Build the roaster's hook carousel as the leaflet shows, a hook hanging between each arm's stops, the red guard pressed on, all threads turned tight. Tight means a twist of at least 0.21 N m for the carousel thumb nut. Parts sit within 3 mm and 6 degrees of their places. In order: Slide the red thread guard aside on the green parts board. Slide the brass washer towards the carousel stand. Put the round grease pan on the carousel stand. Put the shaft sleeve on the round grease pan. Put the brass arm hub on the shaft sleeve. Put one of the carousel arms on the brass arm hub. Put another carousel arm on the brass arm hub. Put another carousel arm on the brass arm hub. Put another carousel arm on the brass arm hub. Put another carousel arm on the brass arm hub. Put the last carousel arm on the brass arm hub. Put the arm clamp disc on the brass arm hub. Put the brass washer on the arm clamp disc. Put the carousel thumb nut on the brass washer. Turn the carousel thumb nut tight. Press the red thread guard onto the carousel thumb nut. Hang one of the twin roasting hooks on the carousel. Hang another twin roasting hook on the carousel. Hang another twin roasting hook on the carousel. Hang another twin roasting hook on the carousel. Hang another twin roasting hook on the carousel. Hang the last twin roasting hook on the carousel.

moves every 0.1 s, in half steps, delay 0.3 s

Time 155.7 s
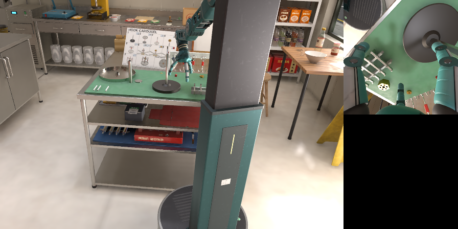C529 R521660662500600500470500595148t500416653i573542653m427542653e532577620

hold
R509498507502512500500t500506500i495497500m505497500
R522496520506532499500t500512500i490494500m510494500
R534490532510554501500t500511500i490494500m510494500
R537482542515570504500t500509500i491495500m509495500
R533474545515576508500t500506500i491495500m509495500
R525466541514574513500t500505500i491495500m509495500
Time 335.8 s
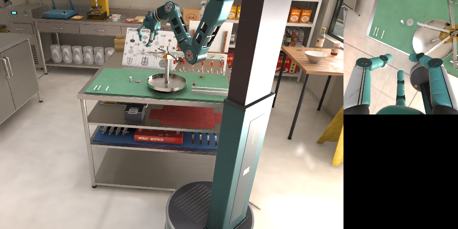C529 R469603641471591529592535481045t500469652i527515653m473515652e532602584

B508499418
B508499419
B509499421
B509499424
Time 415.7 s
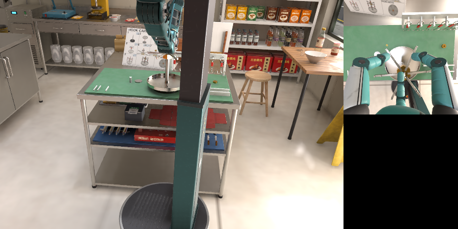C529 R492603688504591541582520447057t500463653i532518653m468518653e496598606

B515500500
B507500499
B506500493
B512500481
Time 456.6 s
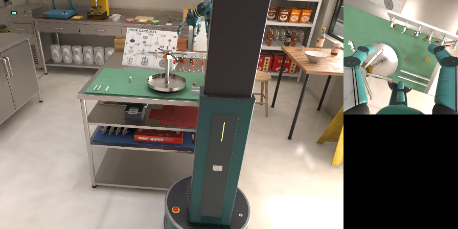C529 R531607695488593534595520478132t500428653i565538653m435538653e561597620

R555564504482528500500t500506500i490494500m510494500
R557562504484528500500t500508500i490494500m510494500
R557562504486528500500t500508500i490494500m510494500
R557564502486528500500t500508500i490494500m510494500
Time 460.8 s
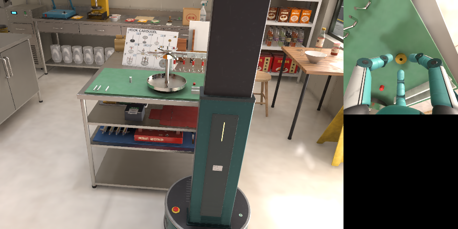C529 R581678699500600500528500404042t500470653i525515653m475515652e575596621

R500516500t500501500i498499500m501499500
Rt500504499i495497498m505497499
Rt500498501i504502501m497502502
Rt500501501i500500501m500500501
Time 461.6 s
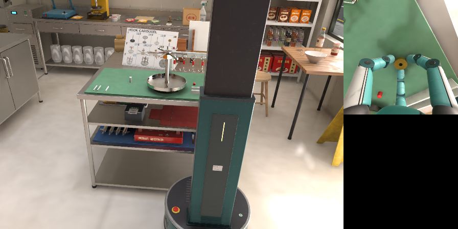C529 R581683699501600500527500404033t500475652i521512652m479512652e575594625

Rt500501500i499499500m501499500
Rt500504498i493496498m506496498
Rt500508496i488493495m512493495
R500498500t500513494i483490492m517490492
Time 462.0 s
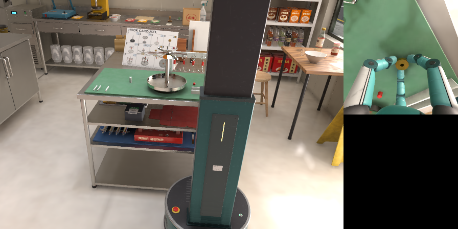C529 R581684699501600500527500404030t500480653i522513652m478513652e575594625

R500488502t500511495
R500478500
R500474500i485492493
R500476498
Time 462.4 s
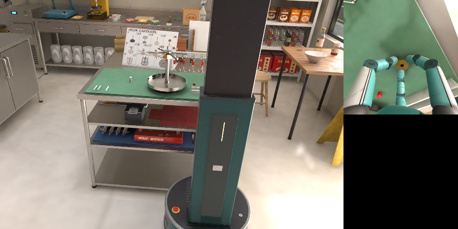C529 R581683699501600500527500404024t500483651i519511652m480511652e575594625

R500484500
hold
hold
R478482499498492504500
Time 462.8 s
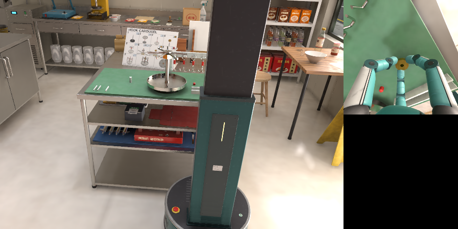C529 R581678699501600500527500404024t500483651i519511652m480511652e575597621

R453460495497484510500
R430440490495474511500
R414428490491464511500
R406424489489458511500
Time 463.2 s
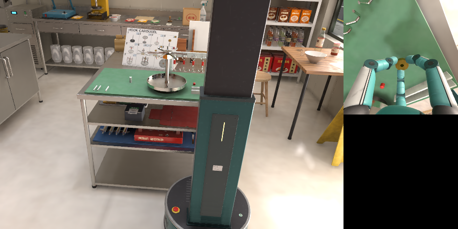C529 R578675699498600499531500405024t500483651i519511652m480511652e574597621

R406420491491454509500
R406418489493450507500
R408418486495450507500
R407418482496450504500
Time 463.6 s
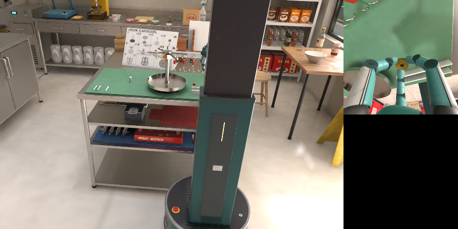C529 R559660696492599492555498417024t500483651i519511652m480511652e570598620

R407416480498448504500
R407416476502448504500
R408416474505448506500
R408420468505446506500
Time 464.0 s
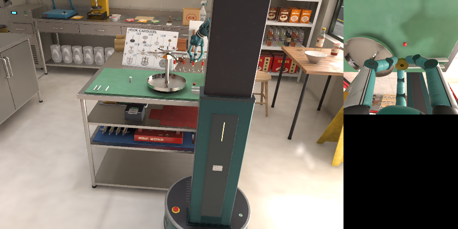C529 R542644693492599487579498439024t500483651i519511652m480511652e564595624

R407424462506444503500
R408428454508444503500
R410434448510444503500
R415448447512444501500
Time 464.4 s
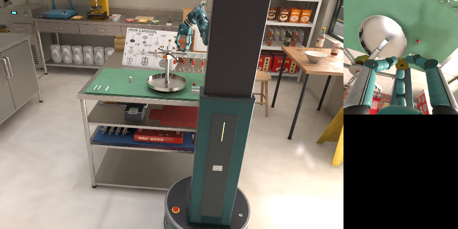C529 R519625686495599489598502480024t500483651i519511652m480511652e556591629

R426464450510448499500
R452492465508464497500
R476514483504480498500
R493514495502492498500
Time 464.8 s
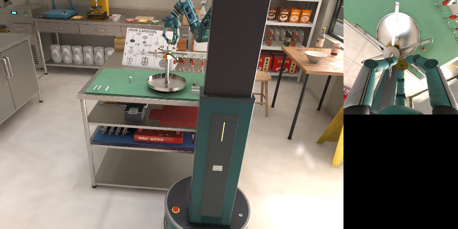C529 R500612676498600497597502522024t500483651i519511652m480511652e544587630

hold
Ri485492492m516490491
R500500500498500500500
hold
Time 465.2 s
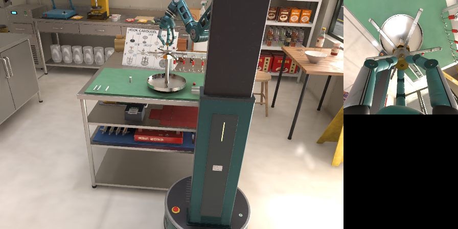C529 R495613672501600500593499536024t500483651i519511652m480511652e539587628

R500500500
hold
R502504500502500500500
R500510498
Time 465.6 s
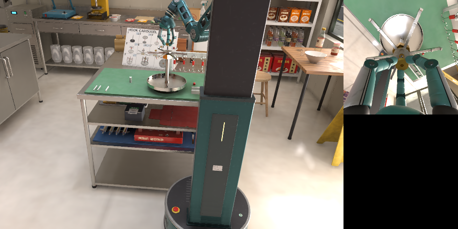C529 R495613672501600499593500536024t500483652i519511652m480511652e539587628

R500512496
R500510498500506500500
R500510502500520500500
R500510502500534500500
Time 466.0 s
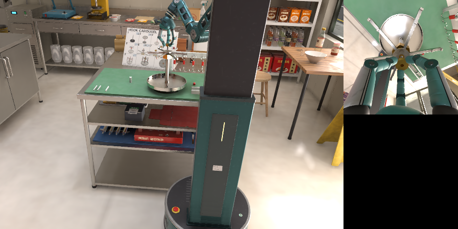C529 R495615672501600500593499536024t500483652i519511652m480511652e540587627

R500510500500546500500
R500510500502554500500
R500512502502558500500
R500512502500558500500
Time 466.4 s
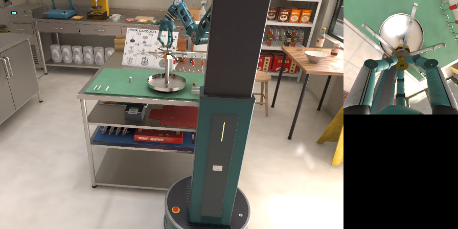C529 R495617672501600499597499522024t500483652i519511652m480511652e541589625

R500510500500550500500t500510496m516489492
R500508502502542500500t500507497i488494495m512492494
R500506500502524500500t500502499i496498498m504497498
R500502500500508500500t500499500i501500500m499500500
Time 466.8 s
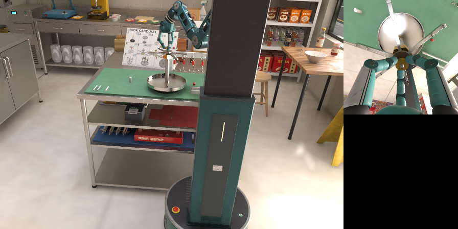C529 R495620672501600499597499475024t500483652i519511652m480511652e542593620

Rt500499500
R500502500500500500500t500498500i501501500m499501500
Rt500498500i502501500m498501500
Rt500493500i505503500m495503500
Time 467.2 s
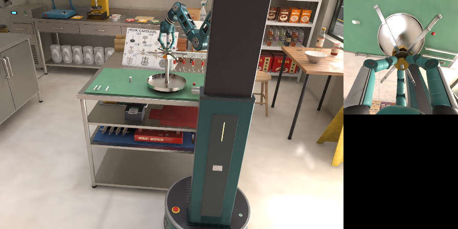C529 R495620673501600499592499461027t500481652i520511652m479512652e542595617

Rt500487500i510506500m490506500
Rt500484500i512507500m489507500
Ri508505500m493504500
hold
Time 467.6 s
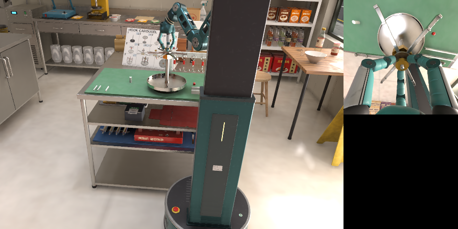C529 R495621673501600499592499461033t500478652i522513652m477513652e542595617

hold
R502500498
R513502494
R523504489502500502500
R517502492
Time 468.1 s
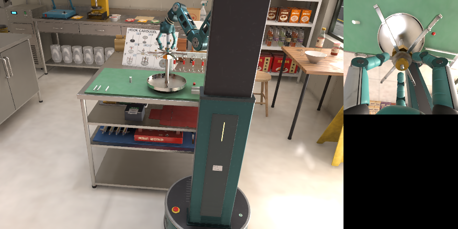C529 R495621673501600499592499461059t500462652i533519652m467519652e542595617

hold
hold
hold
R508500497
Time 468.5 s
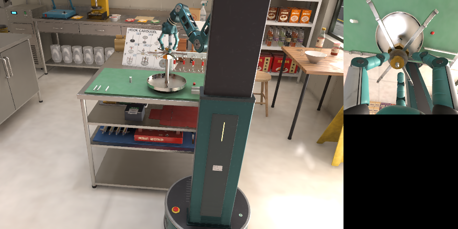C529 R498621671500600501592501461060t500462652i533519652m467519652e544597615

R517498494
R522498501
R524498513
R528500513t500503500
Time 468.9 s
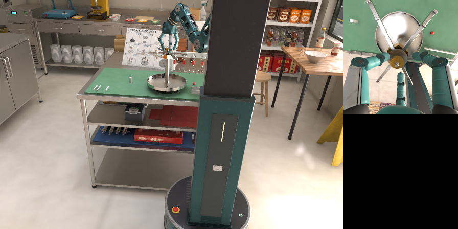C529 R499621671500600500592500461060t500462652i533519652m467519652e545597615

R531500507t500505500
R530500497t500507499
R529500487t500508499
R521500475t500509498
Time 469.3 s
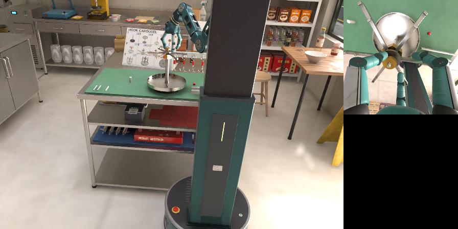C529 R503621672500600501592501461063t500457653i533519652m467519652e547597615

R512500466t500508499
R502500464t500505499
R490500467
R481502474t500498500
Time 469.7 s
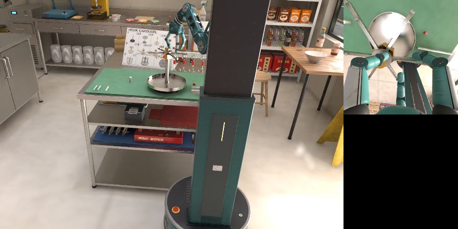C529 R509621672500600501592501460060t500462653i533519652m467519652e550599614

R478502484t500497501
R475502493t500494501
R470502501t500493502
R471502511t500491502
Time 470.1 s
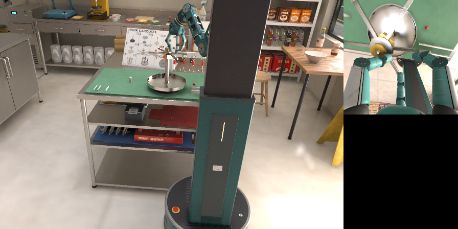C529 R508621665500600501592501461055t500469651i533519652m467519652e550601610

R474500521t500489502
R482500532t500488502
R490500539t500490502
R506502538
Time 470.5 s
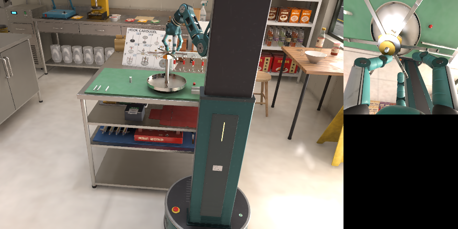C529 R503621663500600500592500461055t500469651i533519652m467519652e548600610

R517500528
R522498516t500504499
R523498509t500506499
R524500501t500507499
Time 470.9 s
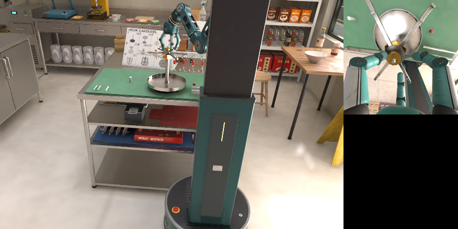C529 R501621670500600500592500461064t500456653i533519652m467519652e546598614

R525500493t500508498
R526500483t500510498
R521500473t500510498
R512498466t500507499
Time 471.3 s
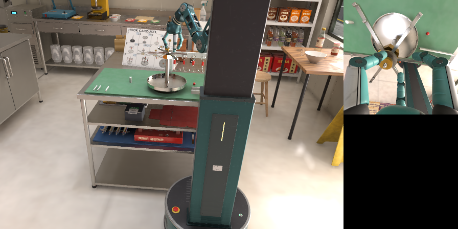C529 R505621673500600501592501461064t500456653i533519652m467519652e548598615

R500500462
R486500467
R479500478t500498501
R477502489t500495501
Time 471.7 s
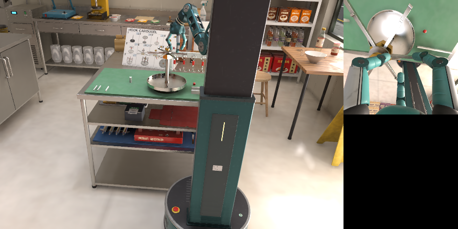C529 R510621671500600501592501460058t500464652i533519652m467519652e550600612

R473502497t500493501
R473500507t500492502
R472500515t500490502
R475500525t500488502
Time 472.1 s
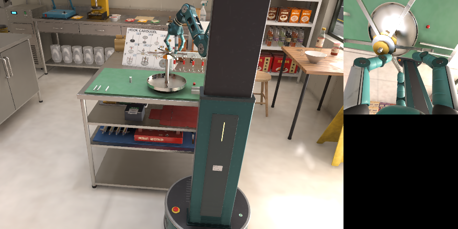C529 R507621664500600500592500461056t500468651i533519652m467519652e549601609

R484502534t500489502
R498502538
R510500535
R517498522t500503499
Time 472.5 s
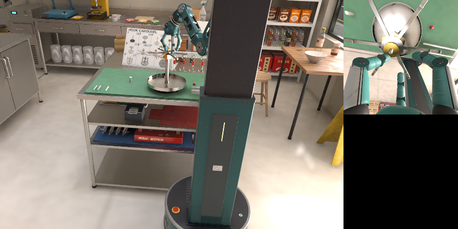C529 R501621665500600500592500462059t500462652i533519652m467519652e546599611

R522498514t500505499
R525498505t500506499
R526500499t500507499
R527500489t500508499
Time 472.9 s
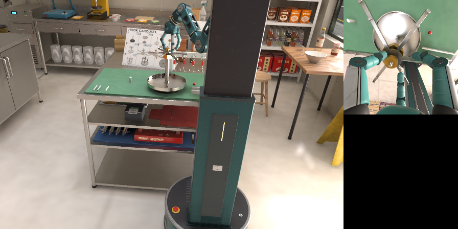C529 R502621672500600500592500461064t500456653i533519652m467519652e546597615

R526500479t500509499
R519500470t500509499
R508500463t500508498
R494500462
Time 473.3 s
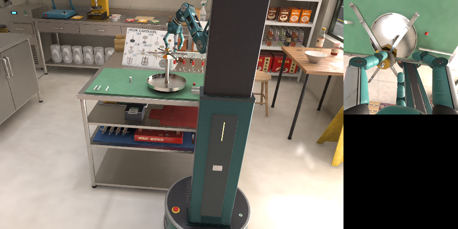C529 R507621673500600501592501460063t500457653i533519652m467519652e549598615

R483500472t500499500
R478502482t500496501
R477502491t500494502
R474502499t500492502
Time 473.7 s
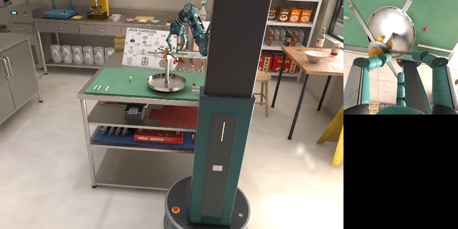C529 R510621667499600501592501460056t500467651i533519652m467519652e550600611

R471500507t500491502
R472500517t500489502
R477502529t500488502
R488502536t500490502
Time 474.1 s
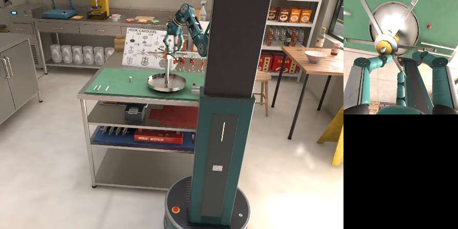C529 R506621664500600500592500461055t500469651i533519652m467519652e548601610

R498502536t500494501
R495500527t500500501
R487498512t500505499
R488496501t500506499
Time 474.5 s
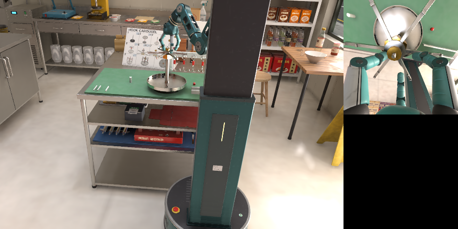C529 R500621667500600500592500461063t500457653i533519652m467519652e546598613

hold
hold
R500502502
hold
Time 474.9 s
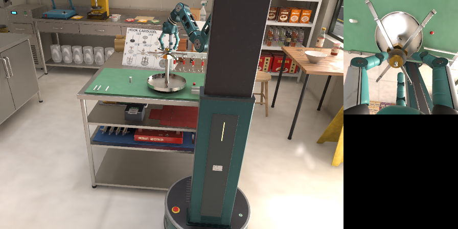C529 R499621671500600500592500461061t500460653i533519652m467519652e544597615

R510500497
R515500494
R520502502
R523502511
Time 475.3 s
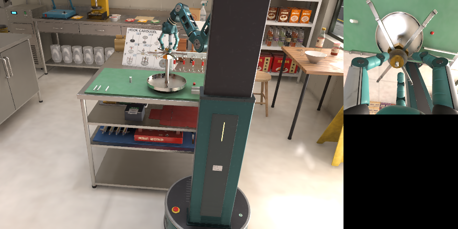C529 R499621671500600500592500461060t500461653i533519652m467519652e544597615

R528500513t500504499
R531500507t500505499
R532500496t500507499
R528500485
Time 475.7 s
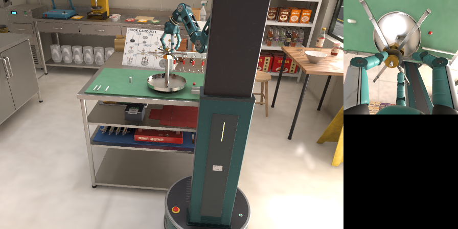C529 R502621672500600501592501461063t500458653i533519652m467519652e546598615

R521500475t500508498
R513500468t500507498
R500500464t500505499
R490500467t500501500
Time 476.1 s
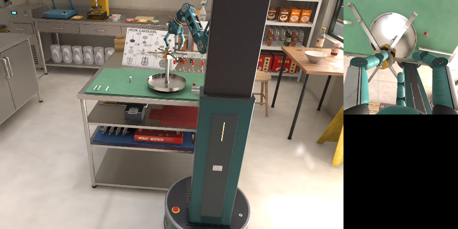C529 R508621673500600501592501460062t500459653i533519652m467519652e549599614

R481500474t500498501
R476502483t500496501
R475502493t500495501
R472500501t500493502
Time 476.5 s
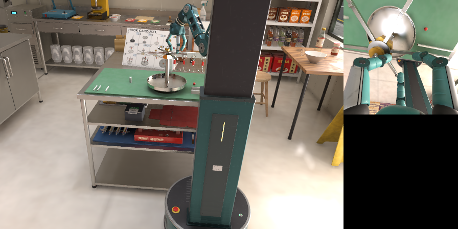C529 R510621667500600501592501460056t500468651i533519652m467519652e550601610

R471500511t500491502
R472500521t500489502
R482500532t500488502
R492500537t500490502
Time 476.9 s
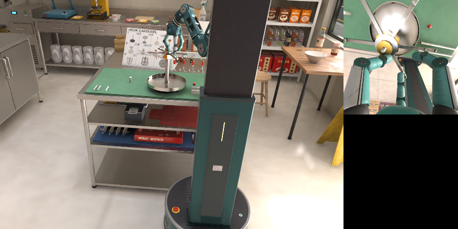C529 R505621663500600500592500461055t500469651i533519652m467519652e548601610

R506502536
R515500528t500500501
R522498518t500504499
R523498509t500506499
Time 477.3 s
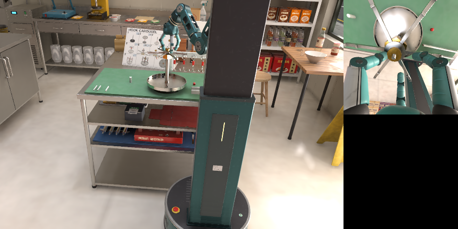C529 R500621668500600500592500461063t500457653i533519652m467519652e546598613

R524500499t500507498
R525500493t500508498
R526500483t500510498
R523500473t500510498
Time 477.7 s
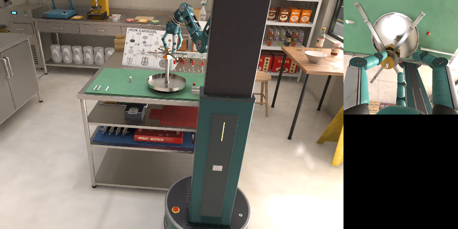C529 R504621673500600500592501461064t500456653i533519652m467519652e547598616

R512500464t500509498
R500498462t500505499
R486500469t500501500
R479502478t500497501
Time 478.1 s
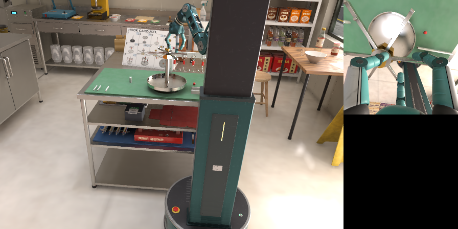C529 R510621671500600501592501460059t500463652i533519652m467519652e550599613

R477502489t500495501
R475500497t500493502
R472500505t500491502
R472500515t500490503
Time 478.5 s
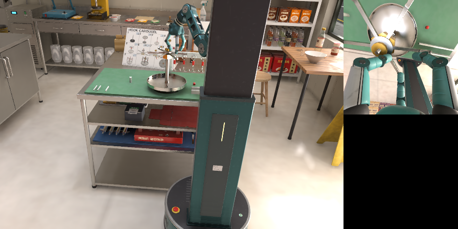C529 R508621665500600501592500461056t500468651i533519652m467519652e550601610

R475500527t500488503
R484500534t500489502
R498502538t500492501
R510500535t500498500
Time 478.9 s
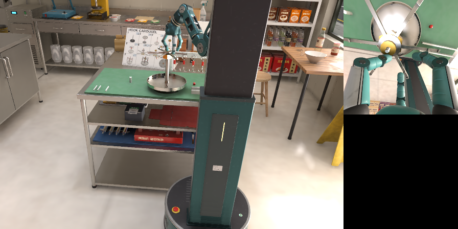C529 R503621664500600500592500461057t500466651i533519652m467519652e547600610

R519498522t500504499
R521498512t500506499
R523498505
R526500499t500507499
